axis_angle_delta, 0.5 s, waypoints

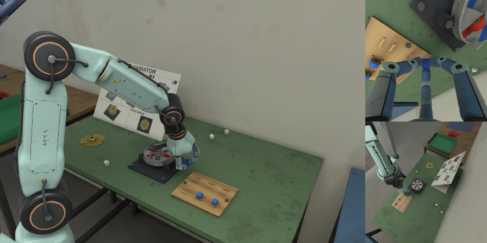R 376 -190 915, 34 -4 -94, 92 19 33, 15, tips 0 -16 146, 14 8 146, -12 7 146. Base. Camera -375 -585 1523, 78 43 -47, 49 -87 2

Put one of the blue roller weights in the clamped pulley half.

position: -0.2 2.3 1.1; rotation: 0.31 0.20 -0.93 22.1; gripper: 0.0; thumb: 0.0 0.3 -0.2; index: -0.3 -0.3 -0.2; middle: 0.0 -0.1 0.0
base: 0.0 -0.1 0.0
